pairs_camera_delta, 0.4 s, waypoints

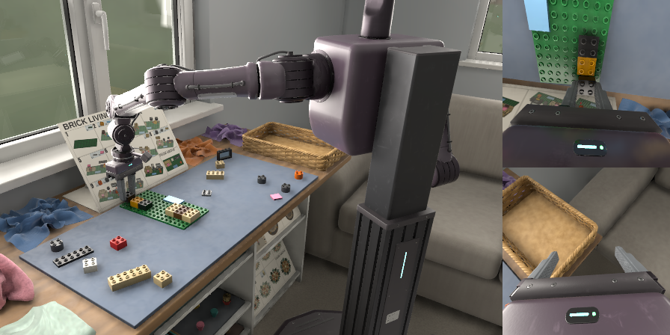R 402 -156 1667, -15 40 90, 98 -6 19, 110. L -394 84 1342, -3 91 40, -49 34 -80, 31. Base. Camera 683, 3 -91 -41

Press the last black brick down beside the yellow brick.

R: position x=+0 y=+0 z=+0 | L: position x=+2 y=-1 z=+1 grip=-31 | base forward=+0 left=+0 turn_left=+0.0
